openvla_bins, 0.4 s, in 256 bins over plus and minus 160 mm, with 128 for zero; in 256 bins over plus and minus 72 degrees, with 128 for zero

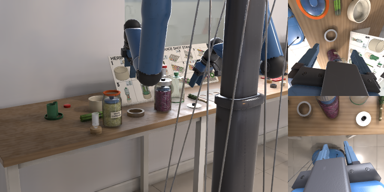R 252 -63 1719, -34 74 58, 72 -19 67, 45. L -68 -129 1701, -7 81 58, -28 -58 77, 94. Base. Camera 597, 0 -96 -27

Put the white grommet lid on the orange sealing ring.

132 134 152 127 137 130 122 128 128 128 128 128 128 255 128 128 128
